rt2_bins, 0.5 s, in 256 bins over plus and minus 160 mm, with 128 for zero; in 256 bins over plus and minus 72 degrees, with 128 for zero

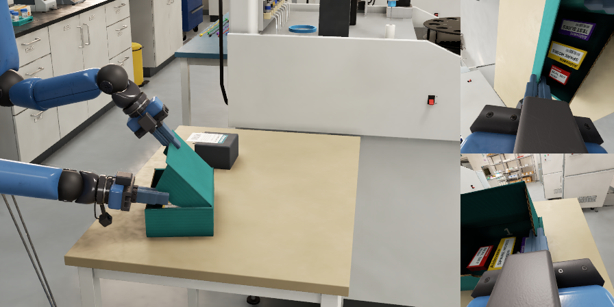R 503 -58 101, 99 -2 -17, -1 -100 1, 2. L 527 83 178, 63 1 -78, -78 1 -63, 6. Base. Camera 590 -1428 746, 5 93 -37, 100 -6 -1

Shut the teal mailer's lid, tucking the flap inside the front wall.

0 128 128 128 128 128 128 255 128 128 128 129 128 128 155 128 128 128
